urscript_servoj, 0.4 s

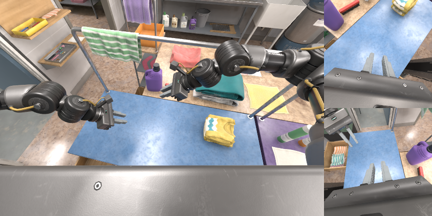R joints 83 32 -88 122 -46 -14 86, 469 -6 1193, 17 69 -70, 98 -13 11, 19. L joints 76 60 -99 138 -41 -22 77, 385 183 1103, 23 -56 -80, -96 -28 -8, 24. Torso joints 944. Base. Head 0 58. Camera 119 0 1625, 53 0 -85, 0 -100 0
servoj([1.4491, 0.5666, -1.5346, 2.1281, -0.8049, -0.2391, 1.5067]) # right
rq_move(212) # right
servoj([1.3224, 1.0415, -1.7288, 2.4071, -0.7148, -0.3850, 1.3397]) # left
rq_move(199) # left
set_torso([0.944])
set_base([0.000, 0.000, 0.0000])
set_head([-0.0014, 1.0134])

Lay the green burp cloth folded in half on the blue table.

servoj([1.3292, 0.6210, -1.5055, 2.0428, -0.5968, -0.2292, 1.3298]) # right
servoj([1.1835, 1.1679, -1.7050, 2.3915, -0.4941, -0.3496, 1.1358]) # left
set_torso([0.943])
set_base([0.000, 0.000, -0.0004])
set_head([-0.0003, 1.0131])
